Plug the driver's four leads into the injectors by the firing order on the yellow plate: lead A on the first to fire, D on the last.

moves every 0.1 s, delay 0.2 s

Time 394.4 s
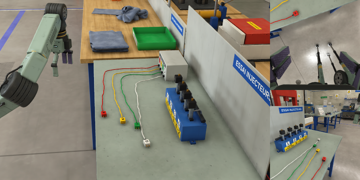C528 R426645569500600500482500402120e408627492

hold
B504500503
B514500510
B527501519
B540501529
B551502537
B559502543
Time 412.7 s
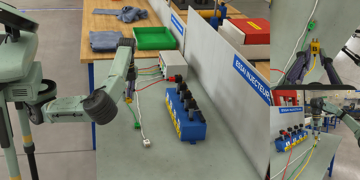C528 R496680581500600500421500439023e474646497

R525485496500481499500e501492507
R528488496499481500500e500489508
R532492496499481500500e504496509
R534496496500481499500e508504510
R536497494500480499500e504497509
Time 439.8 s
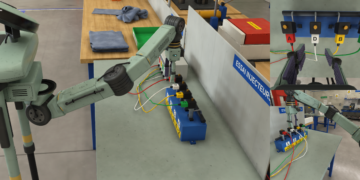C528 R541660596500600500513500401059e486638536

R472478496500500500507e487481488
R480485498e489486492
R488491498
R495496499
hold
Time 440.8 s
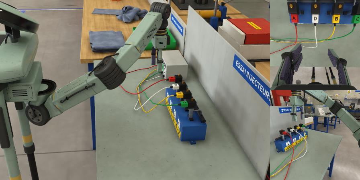C528 R529649594500600500513500401069e480629530

hold
hold
hold
hold
hold
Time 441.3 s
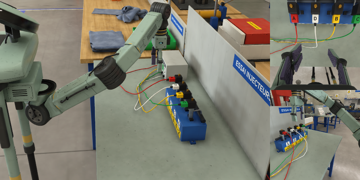C528 R529649594500600500513500401069e480630530

done
